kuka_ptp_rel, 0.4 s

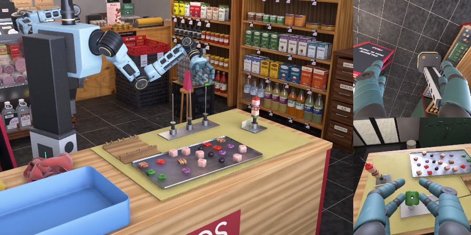R joints 38 -3 38 101 -76 -99 138, 359 -577 250, -35 -68 -64, -89 46 0, 26, tips 19 -21 131, 19 21 131, -19 22 131, -19 -22 131. L joints 124 75 -111 111 102 -98 126, 420 342 302, 0 0 -100, 0 -100 0, 112, tips 19 66 131, 19 -66 131, -19 -66 131, -19 66 131. Torso joints 822. Base. Camera -1313 -1493 751, 79 51 -34, 55 -84 0

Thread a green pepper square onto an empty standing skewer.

R: PTP_REL {A1 0.32, A2 -0.14, A3 -0.34, A4 -0.61, A5 -0.30, A6 -0.19, A7 0.50}
R: GRIP(26.3)
R: SET_middle({middle_x 0.0, middle_y -1.3, middle_z -0.4})
R: SET_ring({ring_x 0.0, ring_y 1.9, ring_z -0.1})
L: PTP_REL {A1 -0.05, A2 -0.04, A3 -0.02, A4 -0.12, A5 -0.01, A6 0.04, A7 -0.09}
